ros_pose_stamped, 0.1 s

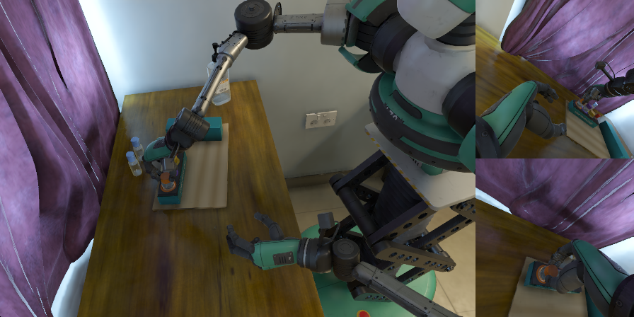R 620 -193 858, 1 -6 -100, 86 -51 3, 20, tips 16 26 125, 23 60 126, 7 62 125, -10 43 56, -22 42 50. L 457 34 880, 27 -93 -25, -96 -28 1, 54, tips 15 -12 125, 24 -82 126, 6 -81 125, -10 -40 66, -22 -39 59. Base. Camera 548 428 1508, -15 -68 -72, -96 27 -6
right_pose: {position: {x: 0.6201, y: -0.1931, z: 0.8583}, orientation: {x: 0.870, y: 0.492, z: -0.012, w: 0.027}}
right_gripper: {position: 0.0202}
right_thumb: {thumb_x: 0.0160, thumb_y: 0.0256, thumb_z: 0.1245}
right_index: {index_x: 0.0235, index_y: 0.0599, index_z: 0.1256}
right_middle: {middle_x: 0.0068, middle_y: 0.0616, middle_z: 0.1251}
right_ring: {ring_x: -0.0103, ring_y: 0.0429, ring_z: 0.0560}
right_little: {little_x: -0.0221, little_y: 0.0421, little_z: 0.0505}
left_pose: {position: {x: 0.4572, y: 0.0342, z: 0.8805}, orientation: {x: 0.632, y: -0.473, z: 0.489, w: 0.371}}
left_gripper: {position: 0.0545}
left_thumb: {thumb_x: 0.0147, thumb_y: -0.0122, thumb_z: 0.1246}
left_index: {index_x: 0.0240, index_y: -0.0818, index_z: 0.1258}
left_middle: {middle_x: 0.0064, middle_y: -0.0815, middle_z: 0.1253}
left_ring: {ring_x: -0.0096, ring_y: -0.0402, ring_z: 0.0658}
left_little: {little_x: -0.0215, little_y: -0.0393, little_z: 0.0593}
base: {forward: 0.0000, left: 0.0000, turn_left: 0.000}

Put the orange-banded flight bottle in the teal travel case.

right_pose: {position: {x: 0.6200, y: -0.1931, z: 0.8585}, orientation: {x: 0.870, y: 0.492, z: -0.012, w: 0.027}}
right_gripper: {position: 0.0072}
right_thumb: {thumb_x: 0.0160, thumb_y: 0.0246, thumb_z: 0.1245}
right_index: {index_x: 0.0235, index_y: 0.0609, index_z: 0.1256}
right_middle: {middle_x: 0.0068, middle_y: 0.0627, middle_z: 0.1251}
right_ring: {ring_x: -0.0106, ring_y: 0.0423, ring_z: 0.0559}
right_little: {little_x: -0.0217, little_y: 0.0421, little_z: 0.0504}
left_pose: {position: {x: 0.4572, y: 0.0343, z: 0.8805}, orientation: {x: 0.632, y: -0.473, z: 0.489, w: 0.371}}
left_thumb: {thumb_x: 0.0148, thumb_y: -0.0122, thumb_z: 0.1246}
left_index: {index_x: 0.0240, index_y: -0.0825, index_z: 0.1250}
left_middle: {middle_x: 0.0064, middle_y: -0.0820, middle_z: 0.1257}
left_ring: {ring_x: -0.0097, ring_y: -0.0402, ring_z: 0.0656}
left_little: {little_x: -0.0208, little_y: -0.0394, little_z: 0.0595}
base: {forward: 0.0000, left: 0.0001, turn_left: 0.000}
